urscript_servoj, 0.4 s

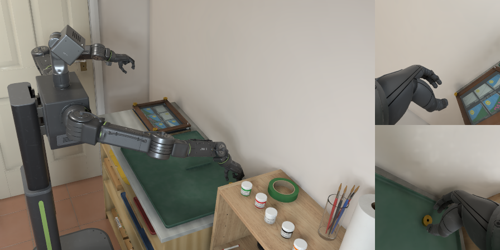R joints 80 35 -106 47 70 -39 50, 703 -354 890, 0 0 -100, 94 -33 0, 34, tips 13 16 104, 20 62 105, 6 62 105, -8 34 55, -18 33 50. L joints 91 101 -80 133 54 -51 50, 461 390 1159, 42 4 -91, -90 -8 -42, 33, tips 13 -16 104, 20 -62 106, 5 -62 105, -8 -34 56, -18 -33 50. Torso joints 768. Base. Camera -133 -1462 2000, 40 75 -52, 90 -43 6
servoj([1.3916, 0.6057, -1.8557, 0.8188, 1.2167, -0.6771, 0.8642]) # right
rq_move(149) # right
set_thumb([0.013, 0.016, 0.104]) # right
set_index([0.020, 0.062, 0.105]) # right
set_middle([0.006, 0.062, 0.105]) # right
set_ring([-0.008, 0.034, 0.055]) # right
set_little([-0.018, 0.033, 0.050]) # right
servoj([1.5944, 1.7704, -1.3966, 2.3255, 0.9429, -0.8957, 0.8769]) # left
rq_move(150) # left
set_thumb([0.013, -0.016, 0.104]) # left
set_index([0.020, -0.062, 0.106]) # left
set_middle([0.005, -0.062, 0.105]) # left
set_ring([-0.008, -0.034, 0.056]) # left
set_little([-0.018, -0.033, 0.050]) # left
set_torso([0.768])
set_base([0.000, 0.000, 0.0000])

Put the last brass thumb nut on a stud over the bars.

servoj([1.3471, 0.5752, -1.8484, 0.7600, 1.2192, -0.6410, 0.8523]) # right
rq_move(148) # right
set_thumb([0.013, 0.015, 0.104]) # right
set_ring([-0.009, 0.034, 0.055]) # right
rq_move(149) # left
set_little([-0.017, -0.033, 0.050]) # left
